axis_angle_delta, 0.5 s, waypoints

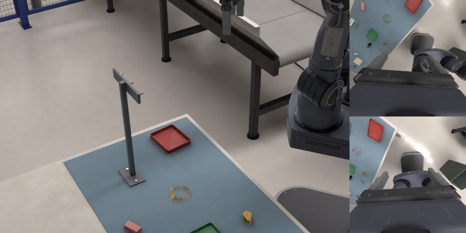R 372 61 439, 0 0 -100, 0 -100 0, 110. L 304 327 513, 0 0 -100, 0 -100 0, 110. Camera -123 1706 1228, 33 -74 -59, -92 -38 -4

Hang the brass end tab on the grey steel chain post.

right position: 0.0 0.0 0.0
left position: 0.2 0.8 -2.5; rotation: -0.15 0.24 -0.96 0.5; gripper: 8.7
